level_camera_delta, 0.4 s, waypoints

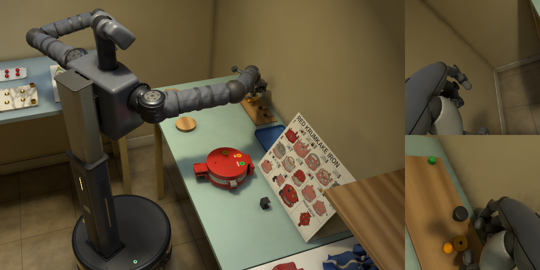R 312 1243 1741, 0 100 0, 54 0 84, 22, tips 17 22 107, 17 73 108, 7 44 74, -10 40 66, -21 39 59. L -380 1112 1959, 0 100 0, -78 0 -63, 42, tips 15 -7 118, 15 -86 120, 7 -43 74, -10 -40 66, -21 -39 59. Base. Camera 1295, 2 66 75, 100 -4 0

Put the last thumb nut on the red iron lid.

R501545502501499500499t500500500i500500500m500499499r500500499l499500500 L500500500500500500501t500500500m500500500r500500500l500500500 B500500500
